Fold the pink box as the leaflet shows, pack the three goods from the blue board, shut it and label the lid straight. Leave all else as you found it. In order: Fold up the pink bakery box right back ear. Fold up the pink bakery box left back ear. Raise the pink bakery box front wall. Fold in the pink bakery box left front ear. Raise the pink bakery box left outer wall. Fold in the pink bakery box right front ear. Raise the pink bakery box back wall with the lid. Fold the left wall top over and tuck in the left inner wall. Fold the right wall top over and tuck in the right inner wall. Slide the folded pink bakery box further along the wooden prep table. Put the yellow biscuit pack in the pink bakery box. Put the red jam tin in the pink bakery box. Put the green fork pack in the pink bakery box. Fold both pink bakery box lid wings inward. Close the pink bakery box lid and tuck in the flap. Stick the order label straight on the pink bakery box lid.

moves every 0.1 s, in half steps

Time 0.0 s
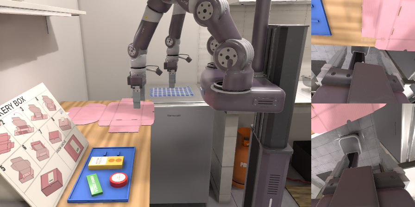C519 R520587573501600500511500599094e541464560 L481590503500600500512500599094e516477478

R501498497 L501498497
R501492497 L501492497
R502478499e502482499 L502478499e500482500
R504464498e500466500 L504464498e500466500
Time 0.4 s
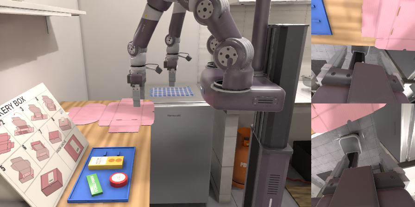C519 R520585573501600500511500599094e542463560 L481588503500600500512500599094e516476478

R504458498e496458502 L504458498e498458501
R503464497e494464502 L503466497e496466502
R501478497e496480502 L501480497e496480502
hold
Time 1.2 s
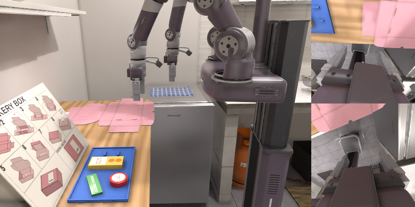C519 R520578573501600500512500599094e541456560 L481581503500600500512500599094e516469478

B499496501
B497486504
B495474508
B493463512
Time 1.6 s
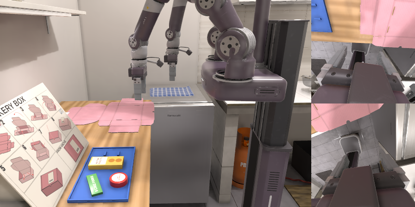C519 R520578577501600500510500600094e542456565 L483582507500600500511499599094e517469483

B491453515
B490445518
B489439519
R501500502 B488437520
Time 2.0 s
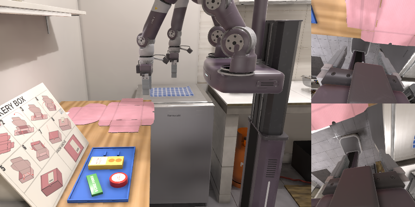C519 R523578598501600500505500600094e545456584 L489581526500600500506500600094e524469501

B488436521
R501498497 B488436521
B489440519
B489444517
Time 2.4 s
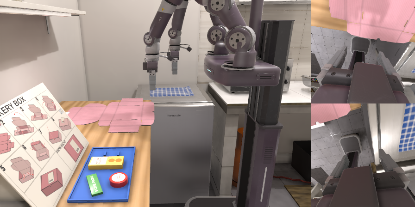C519 R525578620501600500499500600094e548456607 L495581545500600500500500600094e532469523

L501498498 B491453514
B493462512
B495474509
B497486505
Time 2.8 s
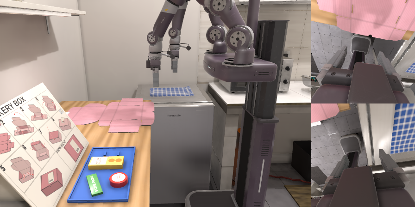C519 R525578632501600499496501600094e549456621 L498581557500600500497500600094e535469537

hold
hold
hold
hold
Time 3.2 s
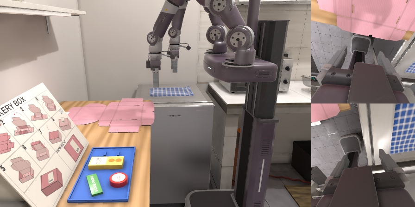C519 R525578631501600500496500600094e549456622 L498581556500600500496500600094e536469538

hold
hold
hold
hold
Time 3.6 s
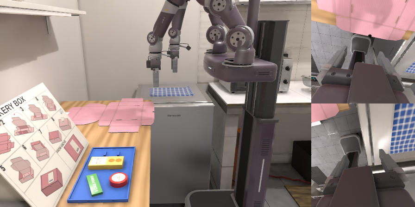C519 R525578632501600500496500600094e549456622 L498581557500600500496500600094e536469538

E502499
E518493
E542483
E563474
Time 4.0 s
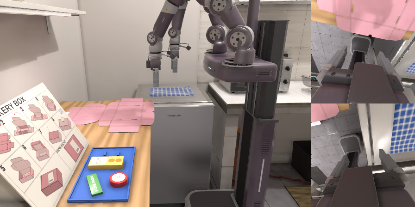C519 R525578632501600500496500600094e549456622 L498581556500600500496500600094e536469538

E565473
E546481
hold
hold
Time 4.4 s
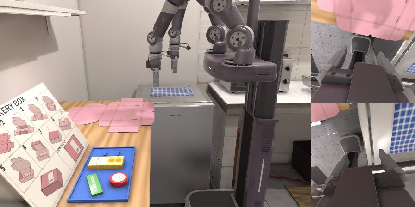C519 R525578631501600500496500600094e549456622 L498581556500600500496500600094e536469538

hold
hold
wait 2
R461512483502500504487 L467516477502502506482
R419526467504500508474 L432534453505506514464
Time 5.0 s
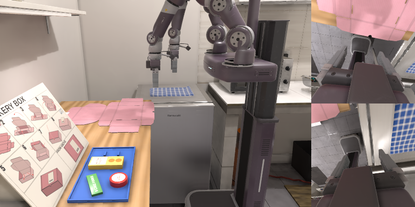C519 R523579631499600500496500600081e547457622 L495582555499600500497500600092e534470537

R397534458502500512500 L410544441505508518500
R394534456501500514488 L408544439503506518479
R397534458501500514500 L410542443501506520500
R399532458499498514487 L414540443501508522483
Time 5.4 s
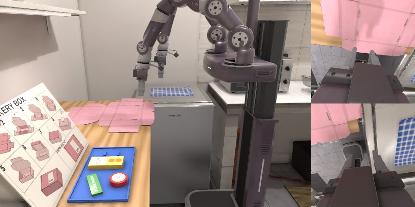C519 R504586623493600502496498600056e534465617 L479591545489599503501497600040e525479530

R399532458497498516500 L416540443499506522500
R399532458497500516487 L416538445499506522486
R399532458499500514500 L418536447497506520500
R397532458499500514487 L424534451497504520492
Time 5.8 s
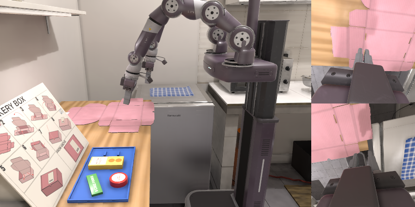C519 R480594614484599501496498600030e523476612 L459600533474597504507498600008e517490523

R397532458497498516500 L439528460497504516500
R399532460497498516491 L457520468498502512500
R405530462497500514500 L477508483498502508500
R413526467497500514494 L492500494
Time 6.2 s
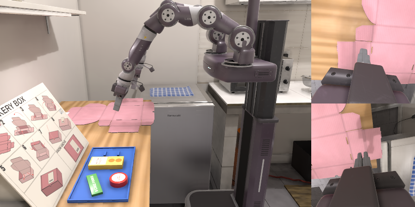C519 R459601606475597500496499600006e514488607 L449605526467594504509500600000e514498520

R427520471498500512500
R443516476498498510500
R469508485
hold
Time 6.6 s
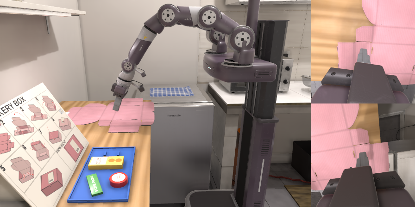C519 R447605601470595499495500600000e510497605 L449605526466594503510500600000e514498520

R500496500
hold
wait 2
L502498500
L504498500
